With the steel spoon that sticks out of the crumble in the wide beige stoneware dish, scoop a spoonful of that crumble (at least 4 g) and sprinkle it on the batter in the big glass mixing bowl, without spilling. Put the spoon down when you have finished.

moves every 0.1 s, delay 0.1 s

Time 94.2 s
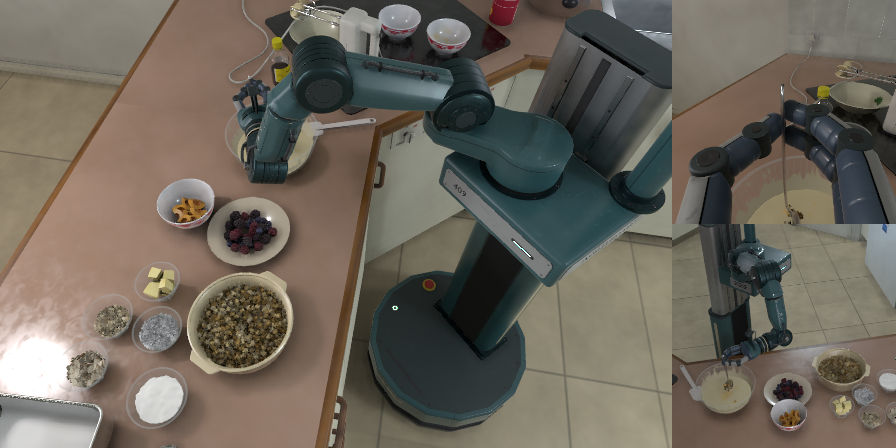C556 R447677456478500597597486522000t500494622i510505623m490504622e490627403

R475509493505499479500
R482507495504499484500
R490504496502499490500
R500498499500499500500
R508493501498500509500
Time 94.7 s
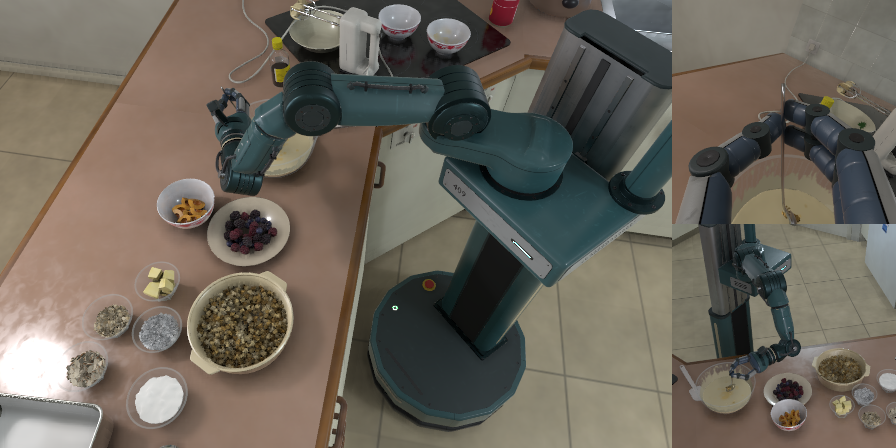C556 R439679454477500597591464521000t500494622i510505623m490504622e487633401

R518489504496500516500m500480488
R525486506495500522500
R531486507494500527500e513478509
R534488508493500530500e515480510
R536492509492500531500
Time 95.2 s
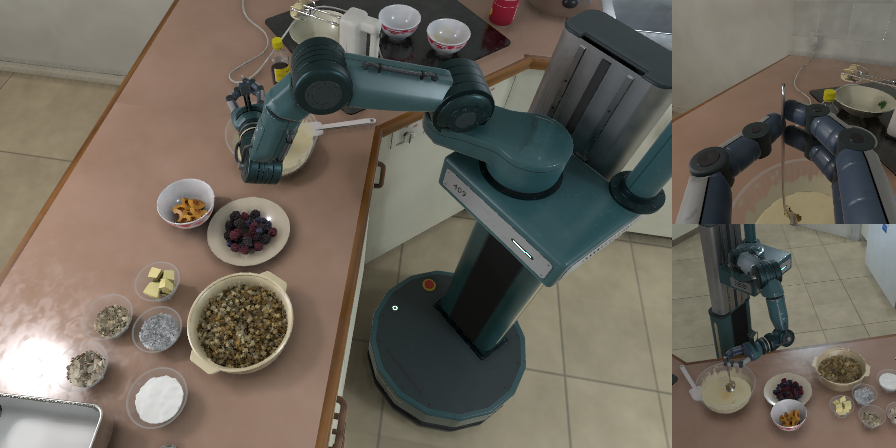C556 R452673457476500597597506524000t500494622i510505623m490504622e493623405

R537495509492501532500
R537499508492501533500
R537503508492501533500
R536508508492501533500
R533510508492501533500
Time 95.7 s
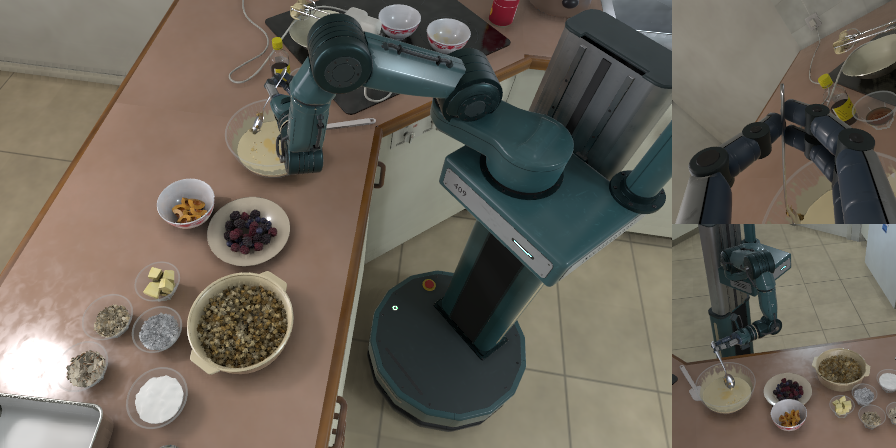C556 R471674461476500597575563518000t500494621i510505623m490504622e498618408

R527511506493501529500
R521511504494501523500
R514508503496500516500
R509505501498500510500
R504502500499501505500
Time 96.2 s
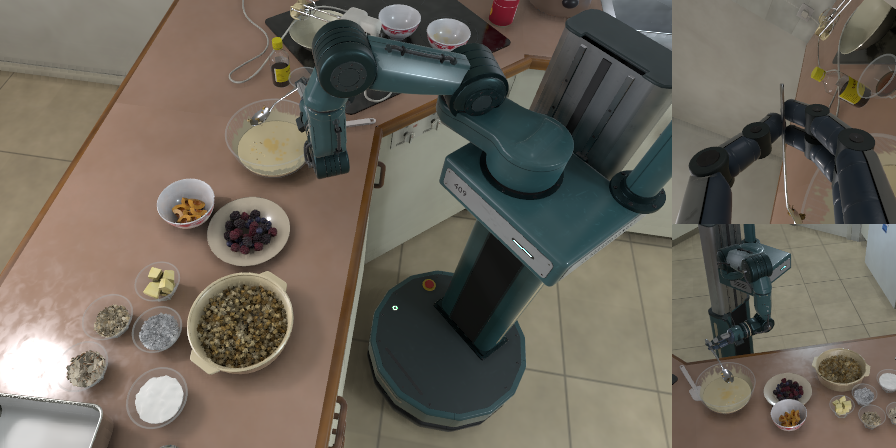C556 R480679464476500597546588512000t500494621i510505623m490504622e499622410

R502501500499501502500
hold
R501499499
hold
Ri500481489
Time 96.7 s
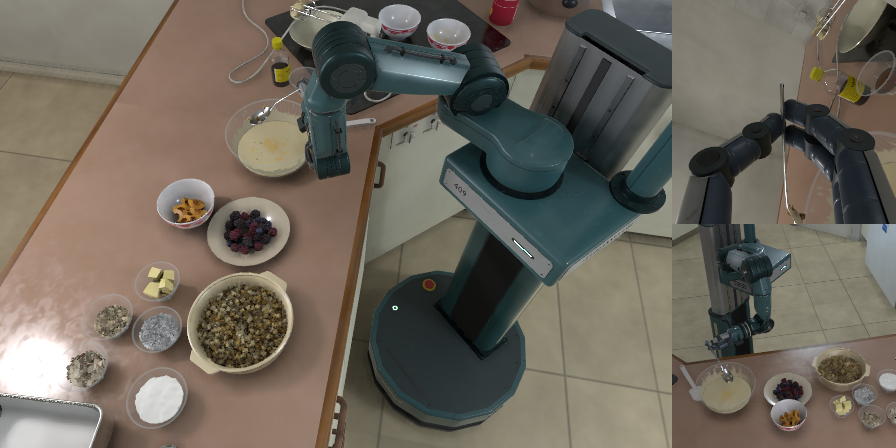C556 R481680464477500597545589510000t500494621i510505623m490504622e499622410

hold
hold
hold
hold
hold
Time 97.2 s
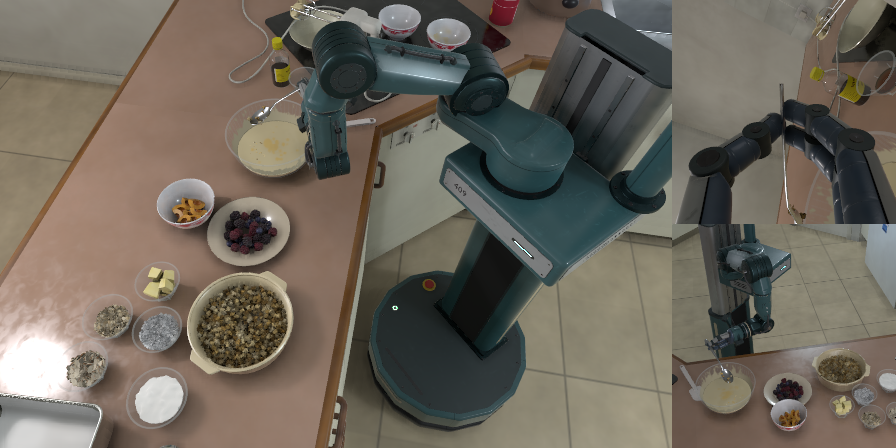C556 R481680464477500597545589510000t500494621i510505623m490504622e499622410

hold
hold
hold
hold
hold
